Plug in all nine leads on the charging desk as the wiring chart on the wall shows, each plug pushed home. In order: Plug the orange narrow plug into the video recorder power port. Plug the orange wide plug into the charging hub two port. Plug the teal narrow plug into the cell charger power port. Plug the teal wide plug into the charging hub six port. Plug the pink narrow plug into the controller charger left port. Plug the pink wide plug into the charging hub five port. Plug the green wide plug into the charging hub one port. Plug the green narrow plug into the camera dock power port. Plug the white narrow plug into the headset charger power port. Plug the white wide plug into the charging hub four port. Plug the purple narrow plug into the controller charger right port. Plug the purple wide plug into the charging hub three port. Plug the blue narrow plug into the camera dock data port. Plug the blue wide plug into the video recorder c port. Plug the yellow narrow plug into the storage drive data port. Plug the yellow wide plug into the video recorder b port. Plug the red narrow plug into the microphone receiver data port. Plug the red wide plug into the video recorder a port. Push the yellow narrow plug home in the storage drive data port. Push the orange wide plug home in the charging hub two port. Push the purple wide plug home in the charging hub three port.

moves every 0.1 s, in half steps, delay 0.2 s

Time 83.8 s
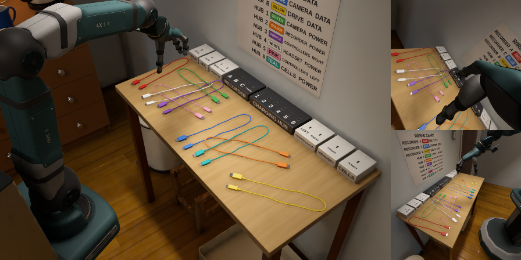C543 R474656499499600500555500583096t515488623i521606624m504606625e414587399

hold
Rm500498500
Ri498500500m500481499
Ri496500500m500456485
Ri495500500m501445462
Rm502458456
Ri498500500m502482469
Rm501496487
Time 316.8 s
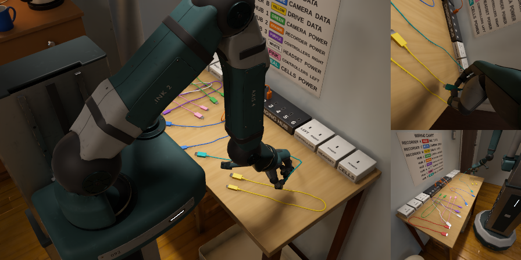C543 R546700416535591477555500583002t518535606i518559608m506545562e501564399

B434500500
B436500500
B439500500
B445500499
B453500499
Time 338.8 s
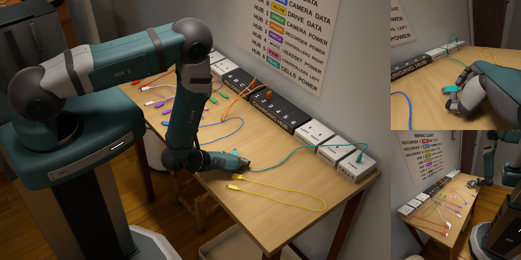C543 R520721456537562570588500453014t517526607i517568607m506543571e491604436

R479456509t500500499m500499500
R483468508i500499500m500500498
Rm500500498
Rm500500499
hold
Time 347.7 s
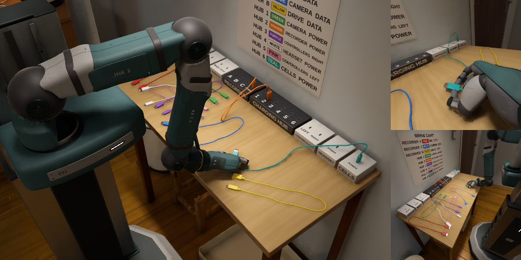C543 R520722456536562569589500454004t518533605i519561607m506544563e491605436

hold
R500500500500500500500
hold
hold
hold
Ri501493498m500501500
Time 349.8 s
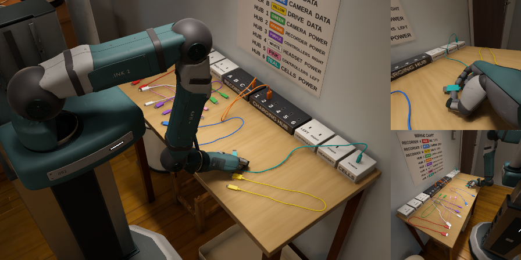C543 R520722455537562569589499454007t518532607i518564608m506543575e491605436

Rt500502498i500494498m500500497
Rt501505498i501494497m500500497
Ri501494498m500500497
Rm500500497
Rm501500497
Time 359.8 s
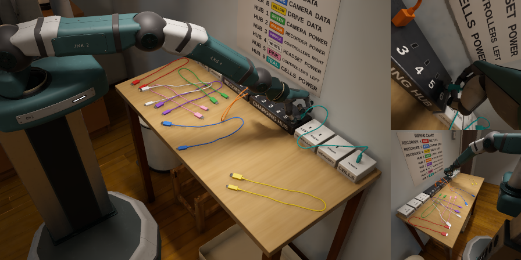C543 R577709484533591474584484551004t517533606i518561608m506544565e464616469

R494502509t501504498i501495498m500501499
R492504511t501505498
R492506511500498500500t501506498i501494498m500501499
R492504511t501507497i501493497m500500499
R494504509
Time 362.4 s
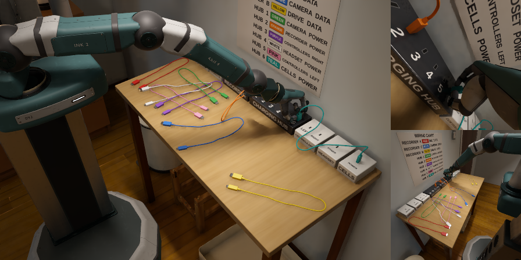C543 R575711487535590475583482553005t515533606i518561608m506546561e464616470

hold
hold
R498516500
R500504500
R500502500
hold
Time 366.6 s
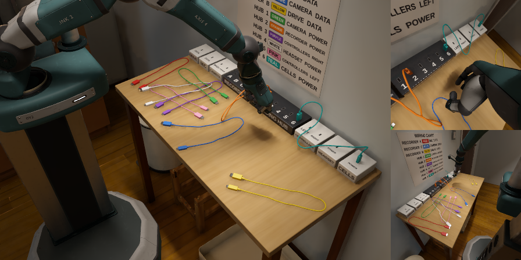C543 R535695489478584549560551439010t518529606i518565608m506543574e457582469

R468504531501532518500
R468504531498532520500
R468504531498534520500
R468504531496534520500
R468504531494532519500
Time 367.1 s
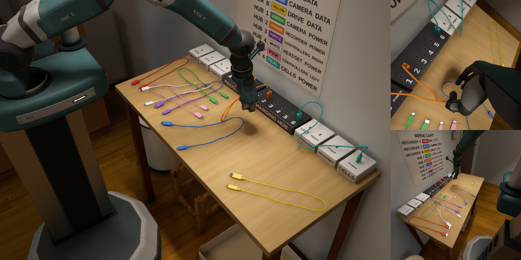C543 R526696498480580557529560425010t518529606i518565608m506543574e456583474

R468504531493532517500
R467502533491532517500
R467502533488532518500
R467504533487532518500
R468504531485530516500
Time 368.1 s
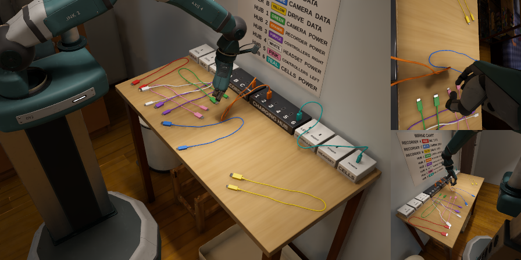C543 R509699514489587548464541416010t518529606i518565608m506543574e454589488

R468506531475528512500
R468504531474526509500
R468504531474524509500
R470504531472524507500
R470506531471524505500
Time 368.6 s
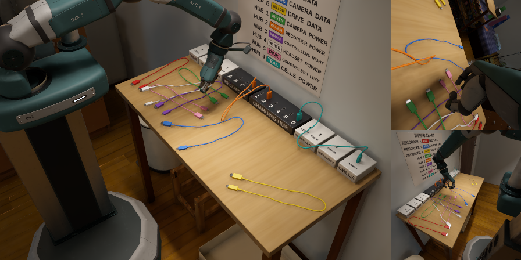C543 R500700523490595529440518422010t518529606i518565608m506543574e453598497

R471506527473522505500
R481502517483512503500
R495500505494504501500
hold
hold
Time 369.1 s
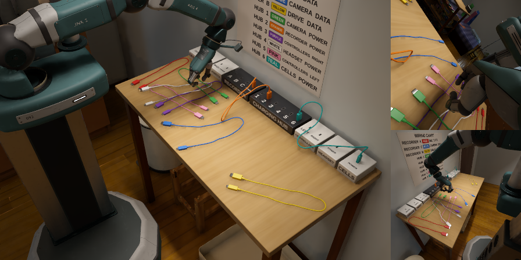C543 R494701529490599510427500432010t518529606i518565608m506543574e451606503

hold
hold
B504500500
B516500500
R500500498 B530500500
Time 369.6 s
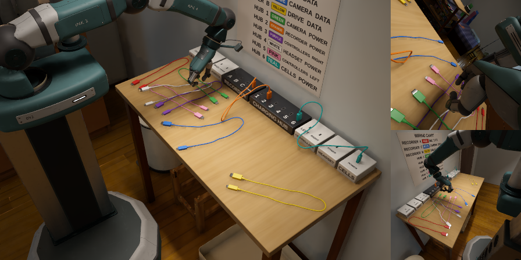C543 R494701528490599510427500432010t518529606i518565608m506543574e451607503

B535500501
B529500501
B514500500
hold
hold
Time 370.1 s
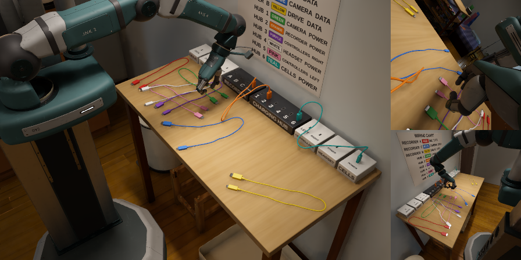C543 R502701516490599510427500432010t518529606i518565608m506543574e459607491

hold
hold
hold
hold
hold
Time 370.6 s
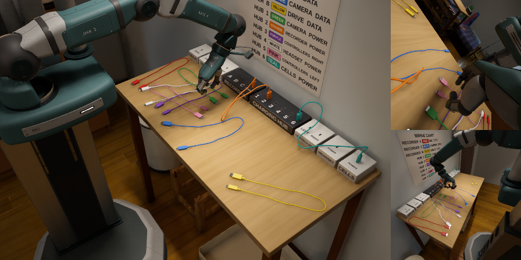C543 R501701517490599510427500432010t518529606i518565608m506543574e458607491

hold
R495536507500498500500
R491570515500496500500
R491572517500496500500
R494552511
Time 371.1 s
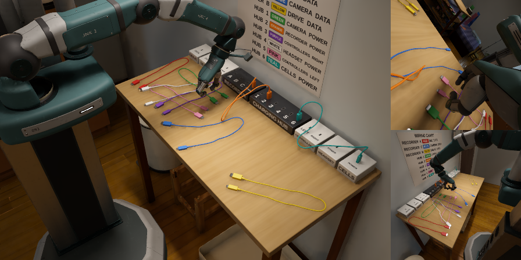C543 R500708518490599510428499431010t518529606i518565608m506543574e458613493

R497528506502498498500
hold
hold
R500498500500500500500
hold
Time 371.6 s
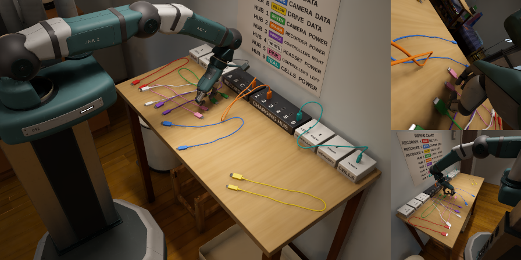C543 R499716520490599510429500430010t518529606i518565608m506543574e458620494

hold
R485516495502496502500
R473530491504494503500
R477530492504494503500
R491524496
R498520500
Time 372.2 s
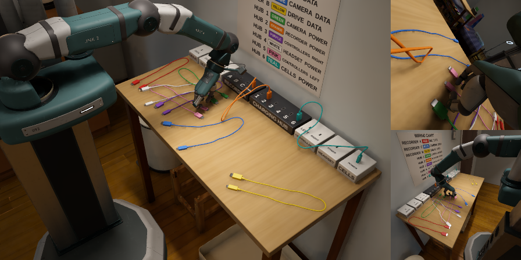C543 R496720519488599511432500427010t518529606i518565608m506543574e457619494

R500514500
hold
hold
Ri500500501
Rt500505500i500496501
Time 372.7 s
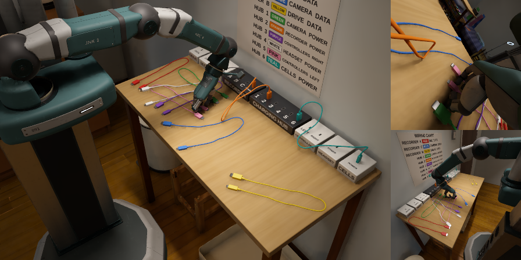C543 R495723519488599511432500427010t517529606i518565607m506543574e457622494

R500504500
Ri500496501
Ri500496501
Rt500501500i500496501
Rt500501500i500496501
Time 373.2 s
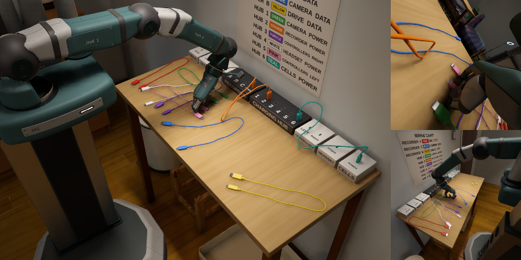C543 R495723519488599511432500427003t518534606i518561607m506543574e457622494

Rt500498499i500500501
Rt500500498i500499499m500500499
Rt501503498i501497498m500500497
Rt501505498i501495498
Rm500500497
R500504498m500500497
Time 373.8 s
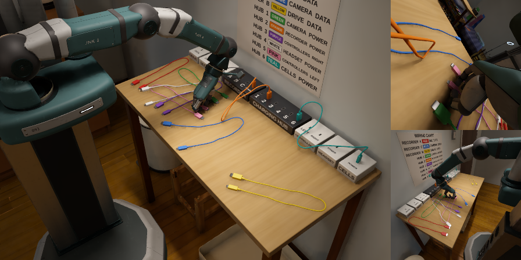C543 R495723519488599511432500427002t518534605i518559606m506543572e457622494

Rm500500497
Rm500500497
Rt500504499i501495499m500500497
Rm500500497
hold
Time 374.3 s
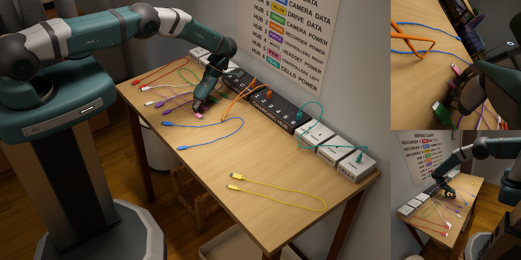C543 R495723519488599511432500427001t518535605i519559606m506543567e457622494

Rt500505498m500501497
hold
hold
Rt500507497i501494498m500501500
Rt501512494i502489495
R502498498t502516491i503485492
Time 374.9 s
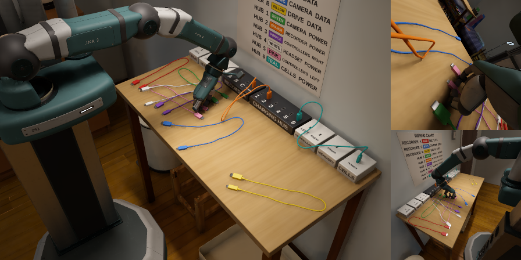C543 R495723519488599511432500427002t518535606i519559607m506544563e457621494

R502492498502498500500
R500488498512488500500t501515492i502486492m500500499
R498484498522478500500t500511495i502490495
R498482498525472498500t500508496i501492496
R500482498525472498500t500507496
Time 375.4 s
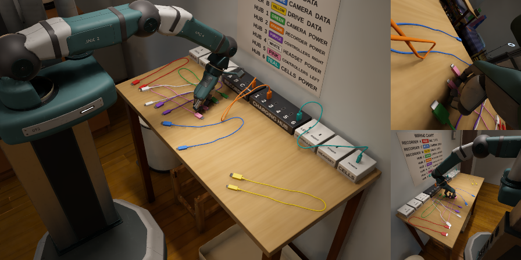C543 R495721519487598516436504423002t518535606i520558608m506545563e458614494

R500482500525470497500t501509495i501491495
R500482500525470497500t501507496i501493496
R500482500523470496500t501508496i501492496
R500484498523468496500t501507496
R500484498521468496500
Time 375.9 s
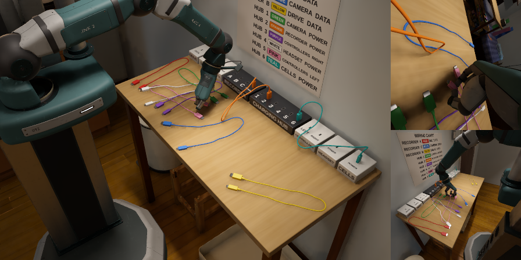C543 R495716519482592534459525412002t517535606i518558608m506545563e457599491

R500486498521468494500t501508496
R502488498520468493500
R504488499520468493500
R506488499518468493500
R507490497518468491500
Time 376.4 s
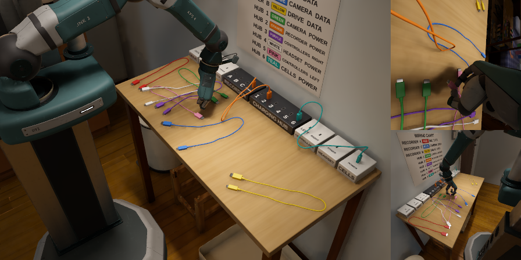C543 R495713519474585545488544411002t517534606i518558608m506545563e456590488

R509492498516466491500
R509492496516466491500
R509492498514466490500
R511494498514466488500
R511494498512466488500
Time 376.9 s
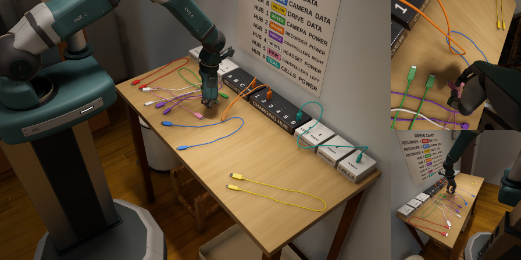C543 R497710519466580549519557420002t517534606i518558608m506545563e455584485

R513494496510466488500
R513496496510464488500
R513496496509464485500
R513496498509466485500
R513496498507466485500
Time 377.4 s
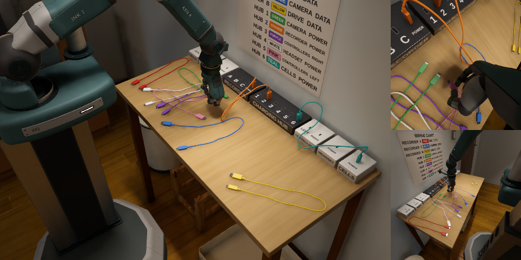C543 R500709518459579545549561438002t517534606i518558608m506545563e455581483

R513498496505466485500
R515498497505466485500
R515498497503464484500
R515498497503464484500
R515498497501466484500
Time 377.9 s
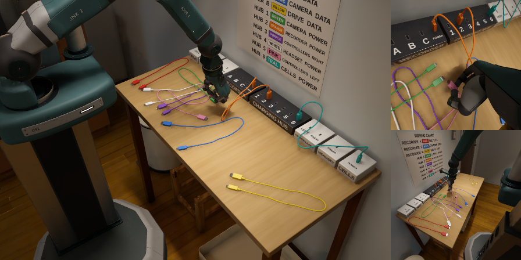C543 R504708517457583536574555461002t517534606i518558608m506545563e455579481

R515498497501466482500
R516498499499466482500
R514500499499466482500i502492495
R514500499497466481500t501507497
R515500497497468481500
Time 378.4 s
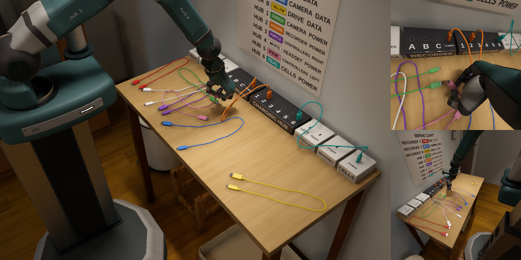C543 R509708516461589523590542489002t517534606i518558608m506545563e455579480

R517500497495468481500i501493496
R514500499495468481500
R514502499493468480500
R514502499493468480500
R515502497492468478500
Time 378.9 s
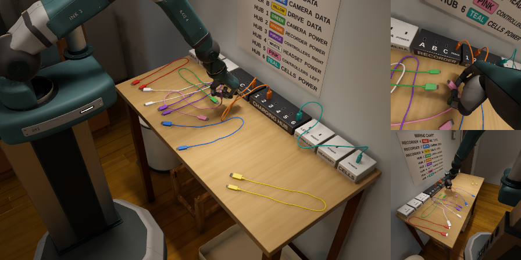C543 R513708515472596509595526517002t518534606i518558608m506545563e456579479

R515504497492468478500
R514506499492468478500
R514506499490470478500
R513508498490470478500
R513514498490472480500
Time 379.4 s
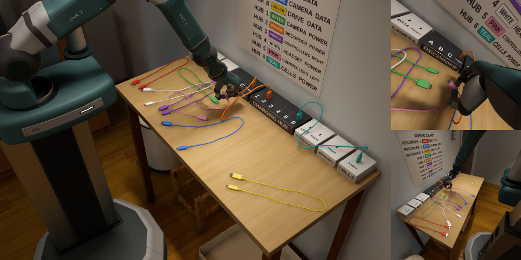C543 R518710514491599496589510543002t518534606i518558608m506545563e456580480

R513528498490474480500
R511540498491478482500
R504546499494486489500
R502544500
R500534500
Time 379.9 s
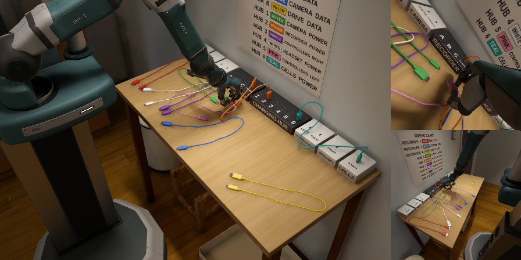C543 R522717513510599486578501563002t518534606i518558608m506545563e459587481

R500522500
R500510500
Rt501509496i502492497
Rt501511495i502491496
Rt501513494i502489495
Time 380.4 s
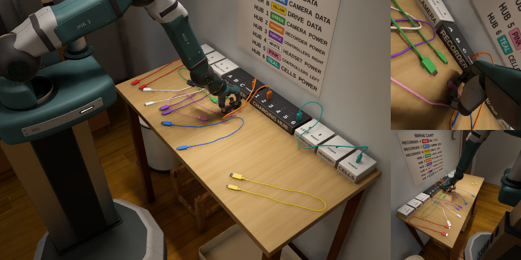C543 R522723513512598486577500563002t518534606i518558607m506545563e460592482

Rt501514493i501488493
Rt501515492i502487492
Rt501513493i502488494
R498506498502502502500t501512494i502490495
R498506498507512507500t501510495i502491496
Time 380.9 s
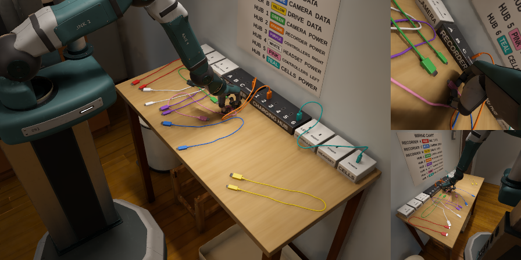C543 R522723513512598486577499563002t518534606i518558607m506545563e460592482

R498508498514524511500t500509496i501492496
R499508496518530513500t500508496i501493496
R499508496518532513500i501493497
R499506496520532512500t501507497
R499506496521532510500i501494498
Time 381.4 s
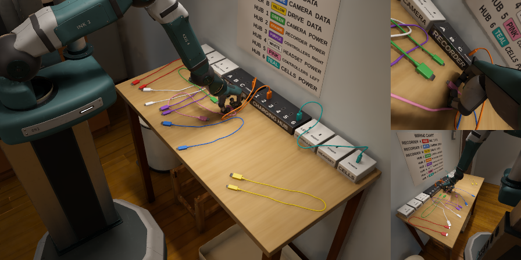C543 R522723514503600496587499549002t517534606i518558607m506545563e461592481

R499506496521532508500
R497506495521532508500
R496506497523530506500
R496506497523530506500
R496506497524530504500
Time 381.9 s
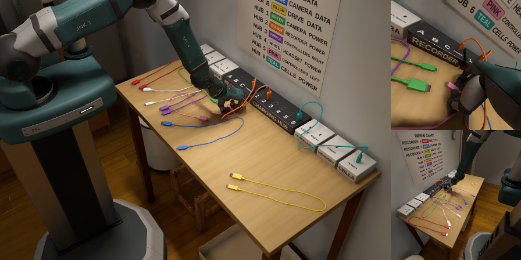C543 R522723514497599515597499522002t517534606i518558608m506545563e461592480

R496506497526530503500t501506498i501494497
R496508497526530501500
R496508497526528501500
R496508499527526499500
R496508499529526497500
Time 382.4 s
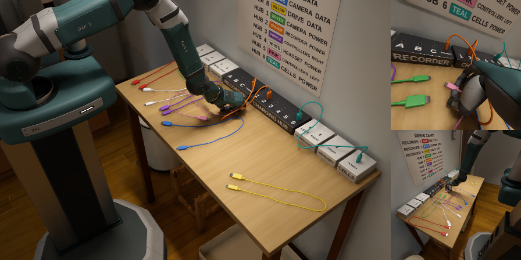C543 R522723514503593538600499496002t517534606i518558608m506545563e462594479

R496508499531526496500
R496508499531524496500
R496508499532522494500
R496508497532520492500
R496508499532518490500
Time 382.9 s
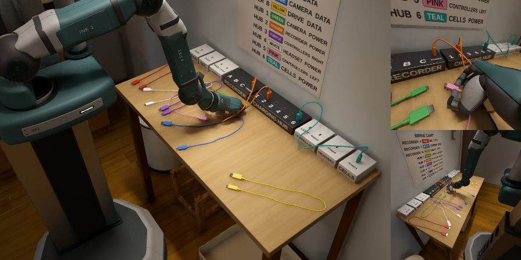C543 R522722515516579559596500474002t518534606i518558608m506545563e463599480

R498508500530516489500
R498508500520510493500
R496508499
R496508499504502501500
hold
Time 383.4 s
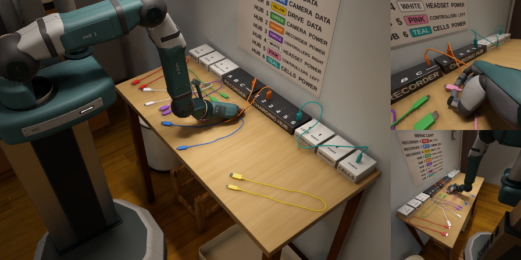C543 R522722516530562572593499462002t518534606i518558608m506545563e464606480

hold
Rt501508496i502493496m500500501
Rt501513493i502488493
R496500499t502517491i503484491
R496490499500500502500
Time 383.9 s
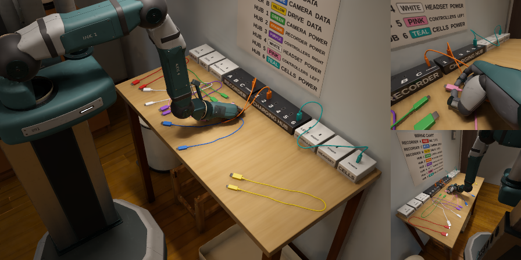C543 R522722516531562573593499462002t518535606i519558608m506545563e464606480

R498476500494496501500t502517490i504484490m501500500
R500460500484492497500t501516491i503485491
R503448496477488494500t501513493i503488493m500500499
R508446489471484495500
R519452475467486494500
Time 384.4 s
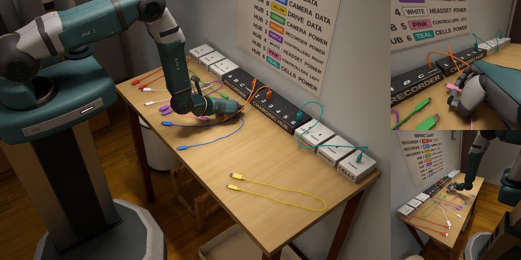C543 R522716515528567569594495466002t518535607i519558608m507545563e463596479

R527460462467486494500t501508495i497492495
R535470452466488496500t501508496
R541474445464488495500
R544478439464488495500
R544480437464488495500t501509495i501491495
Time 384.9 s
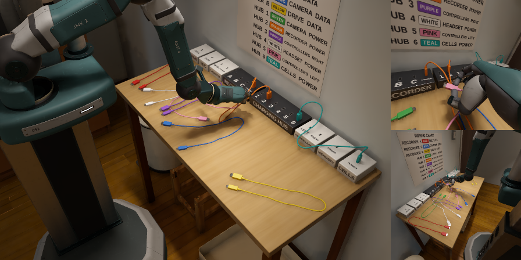C543 R529706505525584548597482482002t518535606i520558608m506545563e462584471

R544480437466488498500t501508496i501492496
R544480437465488500500t501510495i501490495
R545480435465486500500t501512494i501489494
R547480435465484500500t501510495i502490495
R548480440467484500500t501512493i502489493
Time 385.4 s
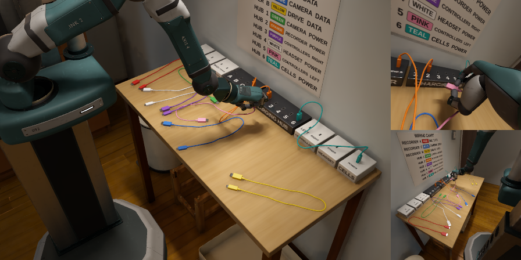C543 R541701488523595522597476501002t518535607i519558608m506545563e462580463

R549482446467482500500t501514492i502487492
R551484457467480502500t501515491i502486491
R555486468469480502500t502517490i502484490
R559488478471478503500
R561490487471476501500t503517490
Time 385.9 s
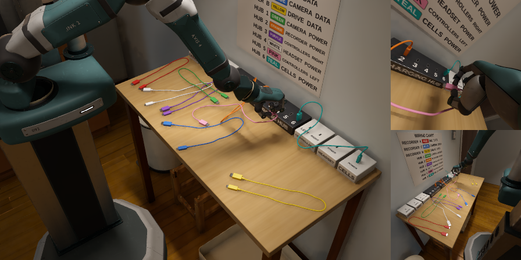C543 R554696474521598496595480524001t517535606i523558608m506545563e464581457

R564492494473476501500i503483489
R567494500473476501500
R569498503473474501500
R568508507475474502500
R559530509480480500500
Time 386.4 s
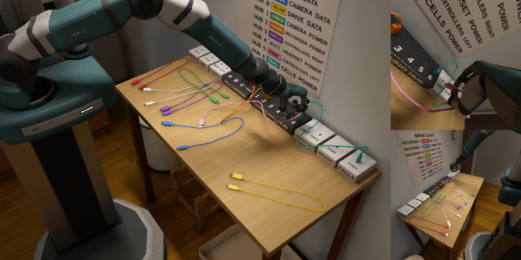C543 R571694471522594476587492548001t518535607i519558608m506545563e468593457

R549552509486484499500
R529554507
R513544506498498500500
R505524505
hold
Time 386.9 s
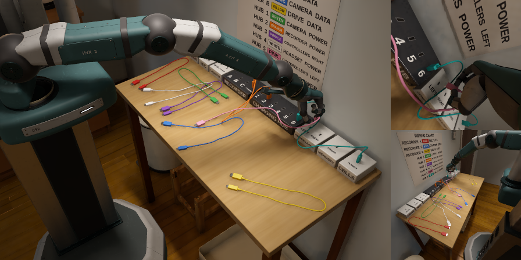C543 R584704472525591466579501561001t518535607i519558608m506545563e471617458

R500500502500500498500
hold
hold
R503506496502502498500
R505514493503504496500
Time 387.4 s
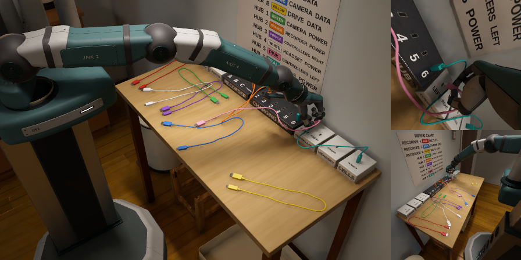C543 R584706473526591466579500561001t518535607i519558608m506545563e471619458

R505516495
R502510498
R498508502
R495508503
hold
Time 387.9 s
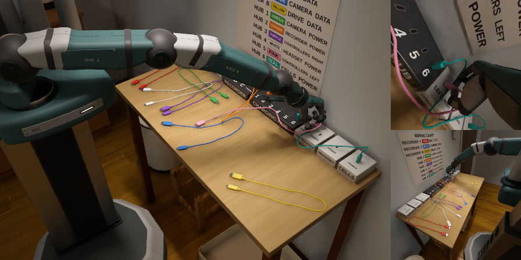C543 R585709472527591467580498560001t517535607i519558608m506545563e471622458

R495506505
R493506507
R492504509
R490506510500498500500
R490506512
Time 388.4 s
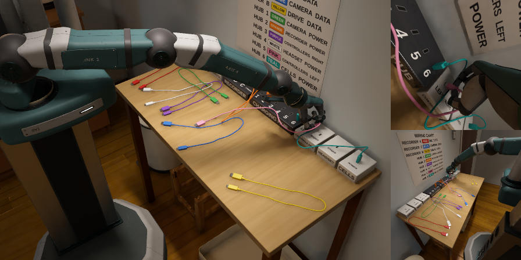C543 R585709472527591468580497560001t517535607i519558608m506545563e471621458

R488508512500498502500
R488510512
R490512512500498502500
R490514510
hold
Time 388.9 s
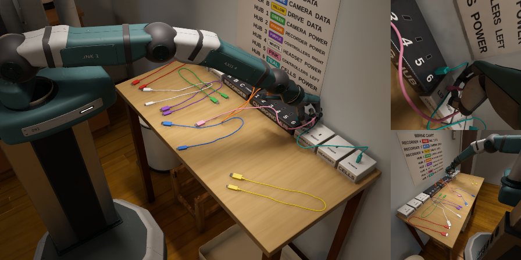C543 R583709475528591468579497561001t516535606i519558609m506545562e471618460

R493512503
hold
hold
hold
hold
